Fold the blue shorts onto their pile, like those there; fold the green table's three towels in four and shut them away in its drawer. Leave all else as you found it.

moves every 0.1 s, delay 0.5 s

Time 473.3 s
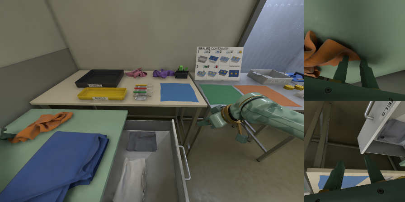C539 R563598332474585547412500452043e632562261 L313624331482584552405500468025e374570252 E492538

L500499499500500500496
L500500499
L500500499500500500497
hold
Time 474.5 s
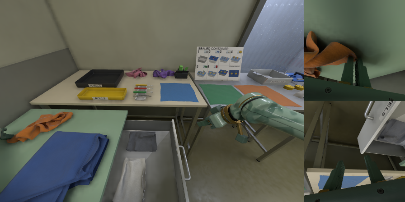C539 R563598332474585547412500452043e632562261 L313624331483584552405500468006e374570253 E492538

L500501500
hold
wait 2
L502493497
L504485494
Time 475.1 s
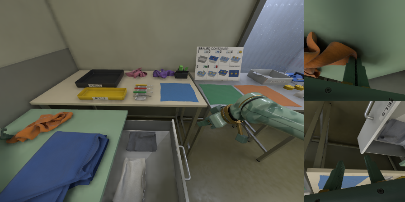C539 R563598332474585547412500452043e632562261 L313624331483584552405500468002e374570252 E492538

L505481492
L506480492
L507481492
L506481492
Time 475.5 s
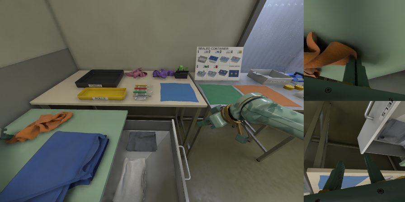C539 R563598332474585547412500452043e632562261 L313623330483584552405500468002e374571251 E492538

L506481492500501500500
L505482493
L503489496
L501496498
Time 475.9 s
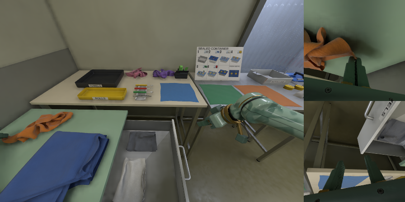C539 R563598332474585547412500452043e632562261 L315615327482584552405500468002e370570242 E492538

hold
hold
L500499500
R500495499e500495499 L500494500e500495500
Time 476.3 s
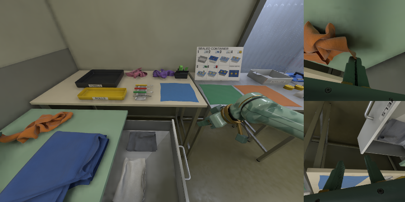C539 R563598333474585547412500452043e632562261 L317609325482584552405499468002e368568237 E492538

R500488499e500488499 L500487499e501489500
R500480499501500500500e500482498 L500480498e503484501
R500475499e499479498 L500475499e504482502
R500475499e499480499 L500475500e504481503
R500479499e498483499 L500479500e504483502
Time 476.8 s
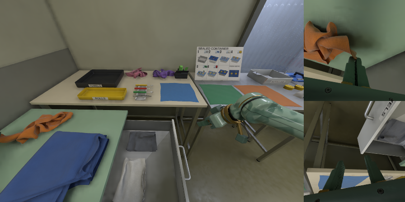C539 R563598332474585547412500452043e632562261 L317608324483584552405500468002e368568236 E492538

R500482500e498484498 L500481500e504483502
R500482500e498484498 L500482499e504483502
R500483499e498484498 L500483499e504483502
R500483499e498484498 L500483500e504483502
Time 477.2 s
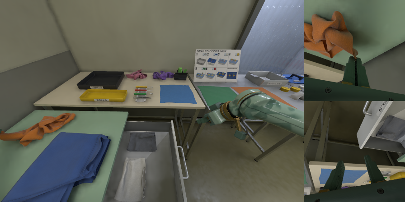C539 R562596336474584548412500452043e631562264 L317606327483584552405500468002e368569240 E492538

R500483500e498485498 L500483500e504483502
R500482500e498484498 L500482500e504483502
R500483500e498483498 L500483500e504483503
R500483500e498483499 L500482500e504482503
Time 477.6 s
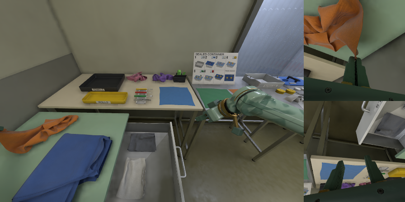C539 R562596339474584547412500452043e630562267 L316606331483584552405500469002e369568245 E492538

R500483500e498484499 L500483500e504482503
R500483500e498483499 L500483500e505483503
R501486500e498483498 L500486499e506483504
R501491500499500500500e498486498 L500492500e506486504
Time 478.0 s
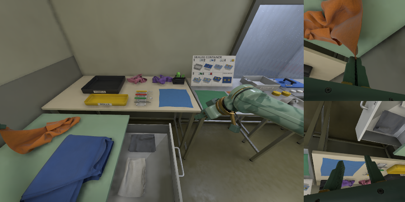C539 R562596341474584547412500452043e629563269 L316606333483584552405500469002e370569249 E492538

R500498499e499493499 Le504493503
hold
hold
hold
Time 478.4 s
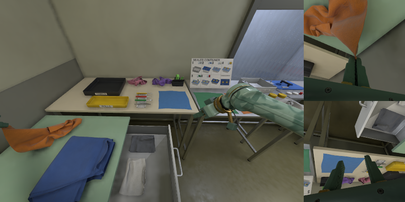C539 R561596344474584547412500452043e628564271 L315607336483584552405500469002e372569253 E492538

hold
hold
hold
hold
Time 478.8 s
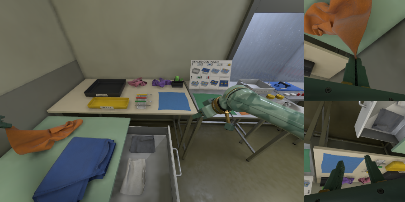C539 R561599345474585546412499452043e628564271 L315609337483584552405500469002e373569255 E492538

R500499500501499500500 L505490500
R500499500502498501500 L509480502501501500500
R500499499502498501500 L511476503
R500499499502498501500 L511477503502501500500
R499499499502498501500 L511477503502502501500
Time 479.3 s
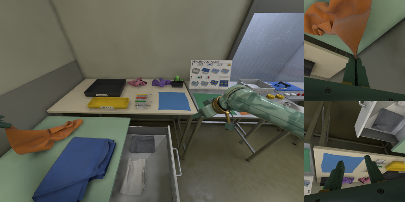C539 R561599345474585547412499452043e628564271 L315609337483584552405500469002e373569255 E492538

R498499499502497501500 L511477503
R497499499502497501500 L512477503501502500500
R498499500502498501500 L512477503
R498499500501498502500 L511478503501501500500
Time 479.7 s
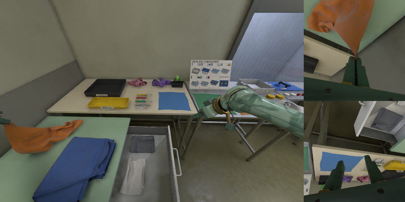C539 R561599345472583548413500450043e628564271 L319601339483583553405500469002e372569253 E492538

R497499499501498501500 L511477503502502500500
R497499499502498501500 L512477503
R497499499502497501500 L513477503501502500500
R497499500502497501500 L513478503501502500500
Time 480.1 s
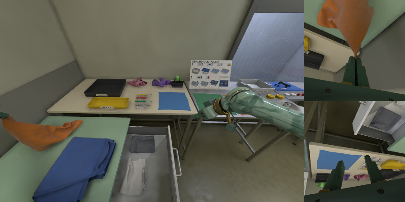C539 R560599345469581549415500447043e629563269 L324591340484582555404500472002e371567251 E492538

R497500500502498501500 L513477503502501500500
R496500499502498501500 L513477503502501500500
R496499499502498502500 L512477503501502500500
R496499499502498502500 L513477504501502500500
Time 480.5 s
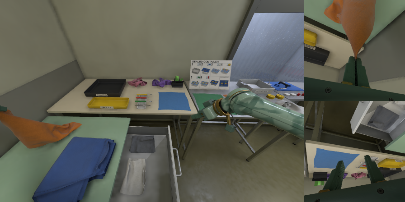C539 R559599345466580550417500444043e630563268 L329581341485581557403500474002e370565252 E492538

R496499499502497501500 L513477504502502501500
R496500499502497501500 L514477503502502500500
R495500499502496502500 L513477503501503500500
R494499499502496503500 L513475504502503500500
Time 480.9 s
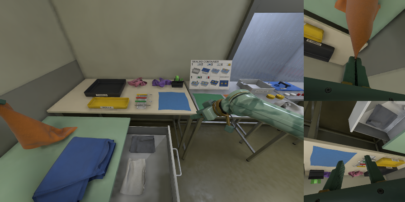C539 R557598345463578551419500441043e630563268 L335572343486580559403500476002e370562253 E492538

R494499499503496503500 L513474504502503500500
R493499499503495503500 L513474504502503500500
R492499499502495503500 L513474504502503500500
R491500499502496503500 L514474504502503500500
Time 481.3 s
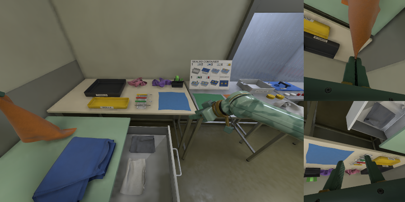C539 R555599345459575551422500437043e630564267 L340562344487578561402500480002e371559255 E492538

R491500499503496502500 L514474504502503500500
R491499499503496502500 L514474504502503500500
R491499499503495503500 L514475503502503500500
R490500499502495503500 L515477503502503500500
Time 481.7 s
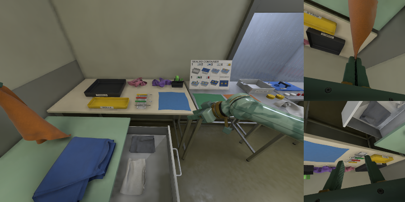C539 R553598345453572551426500433043e630564266 L345552346489577563401500483002e371556258 E492538

R490500499502496503500 L516478504502503501500
R489499499503496503500 L516480504502503500500
R490499499503496503500 L517482503501503500500
R490499499502495502500 L517484503502503500500
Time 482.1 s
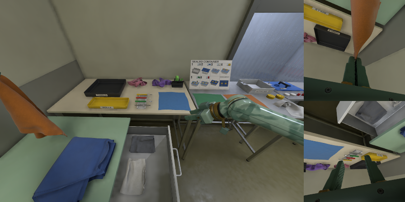C539 R548598345447568551431500428043e629566267 L352540348493574566401501488002e373550263 E492538

R489499499502495502500 L518486503502503500500
R490500499502495503500 L519489503502503500500
R490500499502496503500 L520490502501504500500
R490499498502495503500 L521491502501504500500
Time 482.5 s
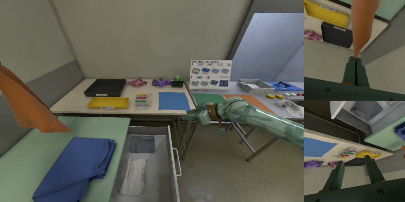C539 R544599345442564550435500424043e629568267 L358533349495573568400500492002e374547265 E492538

R489499498502495503500 L522491502502504500500
R489500499502495503500 L522492502502504500500
R488500499502495503500 L524492502501504500500
R489499499502495503500 L525492502501503500500e506499508
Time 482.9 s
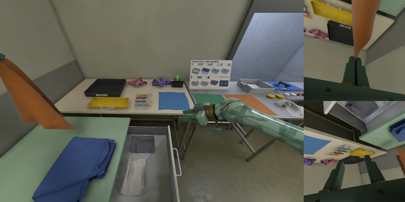C539 R539599344435560547441500419043e627571268 L367527351498571570400500497002e376544268 E492538

R489499498501495503500 L526493502501503500500
R488499498501495503500 L526494502501504499500
R488499499502495503500 L526494501502504499500
R488500499502495503500 L527495501502504500500
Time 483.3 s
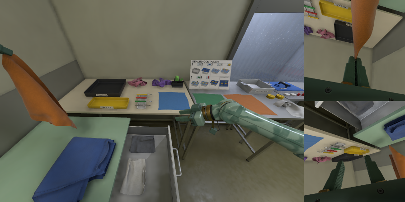C539 R535599344430556544447500415043e626573269 L375524351501570572400500502002e377544269 E492538

R488500498502495503500 L528496501501504500500
R487499498502495503500 L529497501501504500500
R488499499502495503500 L528498500501503500500
R493499499 L517499500
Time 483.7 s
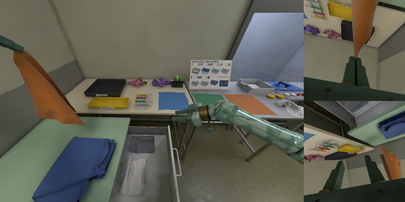C539 R529598344424552539454500411043e622577272 L388521352506568573400500507002e379543272 E492538

hold
hold
L500500499
hold
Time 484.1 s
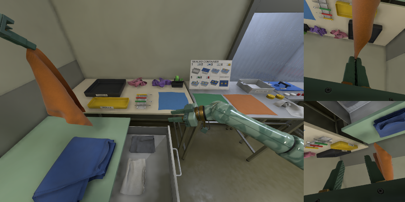C539 R525598343420548535460500408043e620580273 L398520353509567574401500512002e381543273 E492538

hold
hold
hold
hold
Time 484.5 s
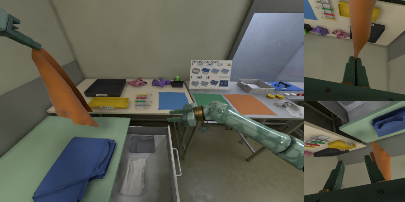C539 R524598343418547534461501408043e619581274 L401520353509567574401500513002e381543274 E492538

hold
hold
hold
hold
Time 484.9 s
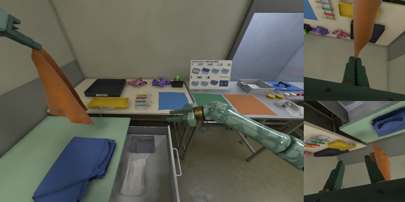C539 R524598343419547534461501408043e619581274 L401520353509567574401500513002e381543274 E492538

hold
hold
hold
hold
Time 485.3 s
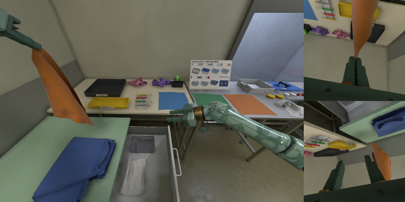C539 R524598343419547534461501408043e619581274 L401520353509567574401500513002e381543274 E492538

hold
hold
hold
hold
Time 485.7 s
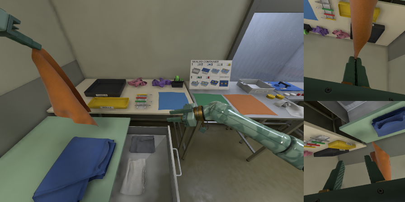C539 R524598343419547534461501408043e619581274 L401520353509567574401500513002e381543274 E492538

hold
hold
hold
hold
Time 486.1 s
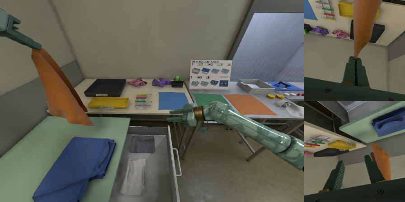C539 R524598343419547534461501408043e619581274 L401520353509567574401500513002e381543274 E492538

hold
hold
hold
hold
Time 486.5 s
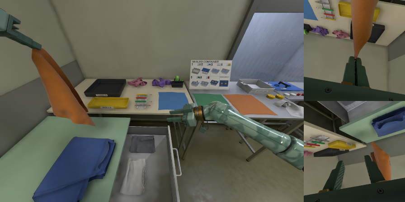C539 R524598343419547534461501408043e619581274 L401520353509567574401500513002e381543274 E492538

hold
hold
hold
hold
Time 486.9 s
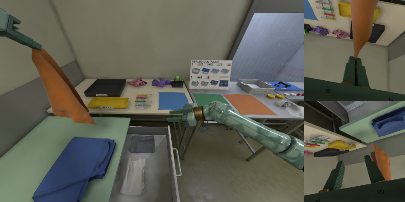C539 R524598343419547534461501408043e619581274 L401520353509567574401500513002e381543274 E492538

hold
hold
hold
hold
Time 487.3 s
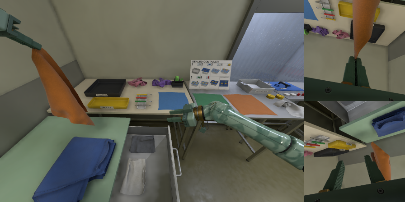C539 R524598343419547534461501408043e619581274 L401520353509567574401500513002e381543274 E492538

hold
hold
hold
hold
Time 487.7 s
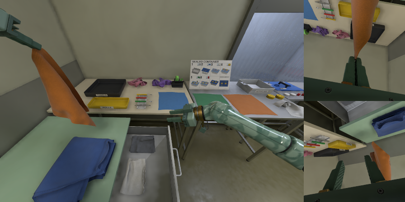C539 R524598343419547534461501408043e619581274 L401520353509567574401500513002e381543274 E492538

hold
B500500502
B500500507
B499499515
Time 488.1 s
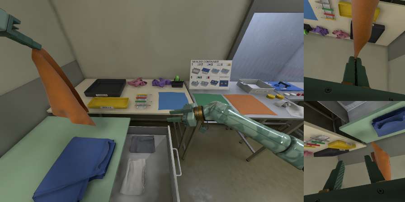C539 R524598343419547534461501408043e619581274 L401520353509567574401500513002e381543274 E492538

B499499523
B498499530
B498498537
B497497544
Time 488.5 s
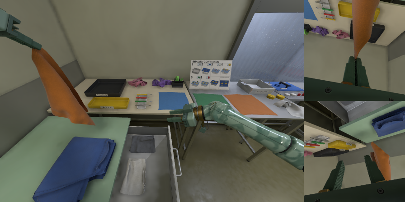C539 R524598343419547534461500408043e619581273 L401520353509567574401500513002e381543274 E492538

B497497551
B497497558
B497497562
R499500500 B497497567
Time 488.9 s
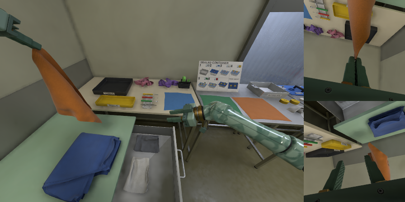C539 R524598343419547534461500408043e620581272 L401520353509567574401500513002e382543276 E492538

B497497571
B496496577
B496496579
B496496582
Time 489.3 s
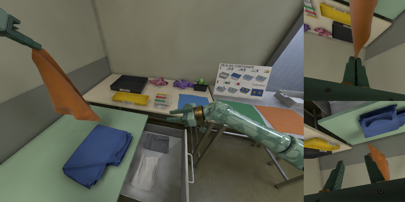C539 R524598343418547534461500408043e620581271 L401520353509567574401500513002e383543277 E492538

B496496585
B495496586
B495496586
B496496585
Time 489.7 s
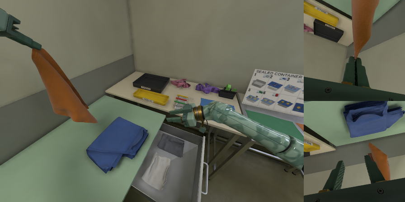C539 R523599343419547534461500408043e620581270 L401520353510567574401500513002e383543278 E492538

B496495585
B496495584
B496496580
B496496578
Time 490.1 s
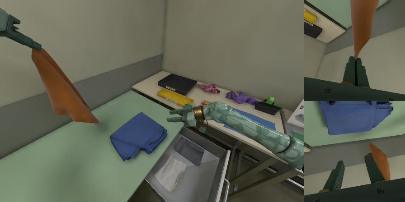C539 R523599343419547534461500408043e621581270 L401520353510567574401500513002e383543278 E492538

B496497575
B496497571
B496497566
B497497560
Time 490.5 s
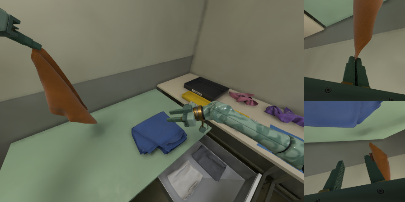C539 R523599343418547534461500408043e619581274 L401520353510567574401500513002e381543274 E492538

B497497554
B497497548
B498498542
B499498535
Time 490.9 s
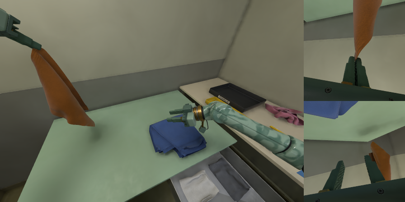C539 R523599343419547534461500408043e620581271 L401520353510567574401500513002e383543277 E492538

B499499528
B499499521
B499500512
B499500505
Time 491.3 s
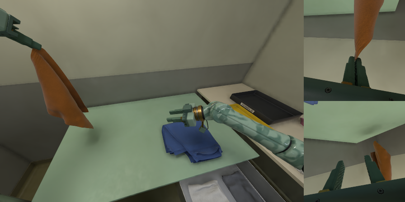C539 R523599343419547534461500408043e620581272 L401520353510567574401500513002e382543276 E492538

hold
hold
hold
hold
